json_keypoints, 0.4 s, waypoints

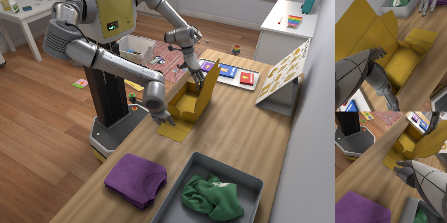R 660 -295 890, 8 -37 -93, -21 90 -38, 38, tips 30 105 101, 29 152 109, 5 166 110, -19 154 109. L 528 90 905, -27 5 -96, -95 17 27, 104, tips 6 39 115, 25 -143 112, 7 -142 113, -11 -143 108. Base. Camera 1130 -756 1633, -48 55 -68, 75 66 0
{"right": {"points": [650.5, -251.0, 1000.8, 666.2, -321.2, 900.4, 654.2, -268.8, 878.7], "thumb": [30.4, 104.6, 101.2], "index": [28.8, 151.7, 108.8], "middle": [4.9, 165.6, 110.2], "ring": [-18.7, 154.0, 108.6]}, "left": {"points": [560.5, 84.6, 1020.9, 469.8, 100.6, 922.2, 587.1, 80.2, 888.7], "thumb": [5.7, 39.2, 114.7], "index": [24.9, -142.7, 111.9], "middle": [6.6, -142.4, 112.7], "ring": [-11.2, -142.9, 108.2]}, "base": [0.0, 0.0, 0.000]}

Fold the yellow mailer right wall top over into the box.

{"right": {"points": [646.2, -257.1, 960.3, 663.5, -334.8, 866.0, 652.0, -284.3, 840.1], "thumb": [30.9, 104.7, 101.5], "index": [28.4, 154.5, 105.2], "ring": [-19.0, 157.4, 104.2]}, "left": {"points": [557.1, 81.7, 966.2, 466.3, 98.9, 867.8, 583.2, 77.1, 833.8], "thumb": [6.9, 26.8, 125.1], "index": [24.9, -127.0, 125.9], "middle": [6.5, -128.0, 125.9], "ring": [-11.1, -128.3, 121.3]}}
